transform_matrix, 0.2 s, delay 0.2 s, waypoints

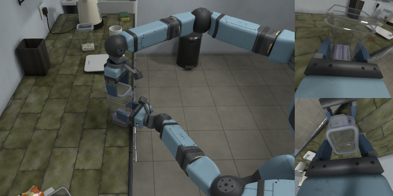R 720 -318 988, 0 0 -100, 48 88 0, 76. L 703 -309 875, 88 -48 0, -48 -88 0, 65. Camera 637 491 1600, -3 -77 -64, -100 3 1
right matrix: -0.876 0.482 0.003 0.720 0.482 0.876 -0.002 -0.318 -0.004 0.000 -1.000 0.988; gripper: 0.076
left matrix: 0.002 -0.482 0.876 0.703 -0.003 -0.876 -0.482 -0.309 1.000 -0.002 -0.003 0.875; gripper: 0.065

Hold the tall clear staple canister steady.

right matrix: -0.876 0.482 0.003 0.717 0.482 0.876 -0.002 -0.315 -0.004 -0.001 -1.000 0.970; gripper: 0.068
left matrix: 0.002 -0.474 0.880 0.703 -0.003 -0.880 -0.474 -0.309 1.000 -0.002 -0.003 0.875; gripper: 0.056
